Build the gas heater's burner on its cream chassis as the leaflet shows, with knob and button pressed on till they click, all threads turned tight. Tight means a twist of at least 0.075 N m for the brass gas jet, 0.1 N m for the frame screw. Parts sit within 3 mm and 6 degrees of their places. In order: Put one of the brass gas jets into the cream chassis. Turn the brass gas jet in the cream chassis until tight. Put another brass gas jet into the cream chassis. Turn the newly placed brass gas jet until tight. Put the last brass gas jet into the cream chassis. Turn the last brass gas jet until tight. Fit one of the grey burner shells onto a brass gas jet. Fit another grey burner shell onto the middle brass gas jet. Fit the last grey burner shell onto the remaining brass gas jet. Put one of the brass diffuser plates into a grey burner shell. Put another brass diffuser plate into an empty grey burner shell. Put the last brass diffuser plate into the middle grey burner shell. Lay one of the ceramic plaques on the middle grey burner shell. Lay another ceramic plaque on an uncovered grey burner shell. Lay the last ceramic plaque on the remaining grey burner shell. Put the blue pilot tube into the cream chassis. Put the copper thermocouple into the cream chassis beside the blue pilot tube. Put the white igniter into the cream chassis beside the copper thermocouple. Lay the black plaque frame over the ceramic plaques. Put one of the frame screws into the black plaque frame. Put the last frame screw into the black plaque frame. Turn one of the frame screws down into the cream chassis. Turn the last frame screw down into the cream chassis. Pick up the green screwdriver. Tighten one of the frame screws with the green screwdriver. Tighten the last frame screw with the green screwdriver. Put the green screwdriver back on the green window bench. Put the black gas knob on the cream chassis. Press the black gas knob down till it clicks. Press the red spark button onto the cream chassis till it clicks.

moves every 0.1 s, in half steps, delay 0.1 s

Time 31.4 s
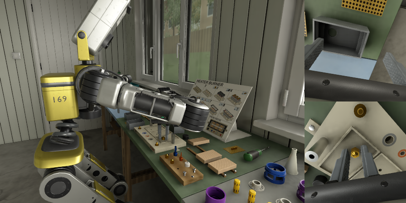C513 R513593448500600501400500508022e530540377 L458586539500600500409500459110e389521557

R500500500500394500500
R500498500500416500500
R500500500500458500500
hold
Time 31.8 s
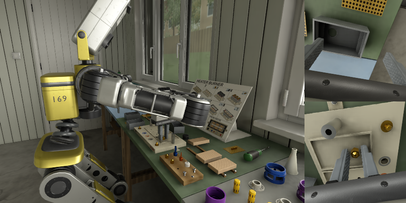C513 R513593447500600500416500446022e531537377 L458586539500600500409500459110e389521557

hold
hold
R500500500500500500488
hold
hold
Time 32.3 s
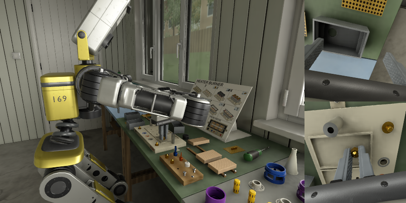C513 R513593448500600500417500444013e531537377 L458586539500600500409500459110e389521557

R500500500500500500496
R500500500500526500496
R500500500500570500500
R500500500500604500500
R500500500500614500500e498510499
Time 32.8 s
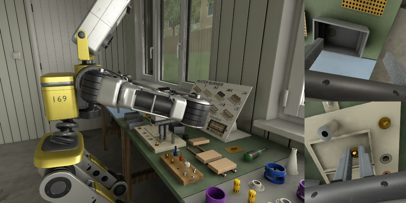C513 R513593448500600500406500465013e531538377 L458586539500600500409500459110e389521557

R500500500500616500500
R500500500500616500500
R500500500500616500500
R500500500500616500500
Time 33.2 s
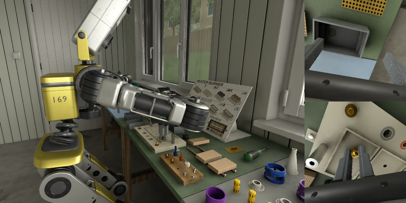C513 R513593448500600500412500547013e530541377 L458586539500600500409500459110e389521556

R500500500500616500500
R500500500502616501500
R500500500502614501500e494516498
R500500500500614500500
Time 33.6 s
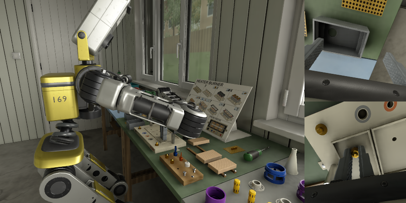C513 R514593448500600500477500597013e528546377 L458586539500600500409500459110e389521556

R500500500500616500500
R500500500500616500500
R500500500500590500500
R500500500500546500504
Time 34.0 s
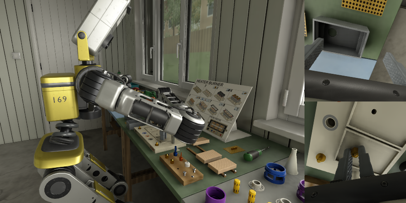C513 R514593447500600500557500582013e527550377 L458586539500600500409500459110e389521556

hold
R500500500500502500504
hold
hold
hold
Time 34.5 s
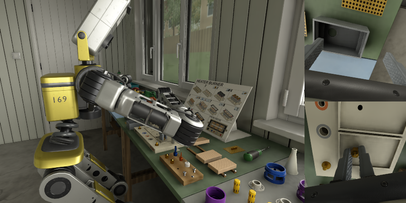C513 R514593447500600500572500569014e526551378 L458586539500600500409500459110e389521556

R500500500500502500512
hold
hold
hold
R500484500500498500500
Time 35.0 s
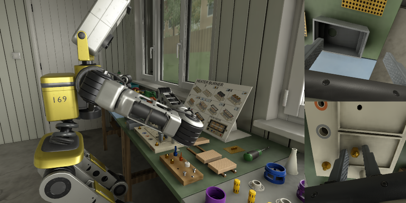C513 R514593447500600500573500569026e526551378 L458586539500600500409500459110e389521556

R500456500500496500500e513472501
R501442485500474500500e521440489
R505450459500436500500e516438459
R507466436500408500500e507438432
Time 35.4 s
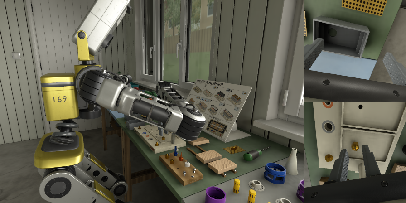C513 R514585446500600500567500574026e529545377 L458586539500600500409500459110e389521557

R507480426500400500500e495450419
R508488422500400500500e482466414
R507494421499398502500
R507498419499398502500
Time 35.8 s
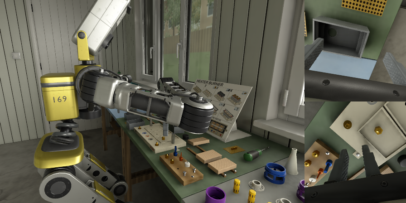C513 R515580432500600501504499600026e528535361 L458586539500600500409500459110e389521557

R509502420500398500500
R509506420498396499500
R507510421498396499500
R507514426498402499500
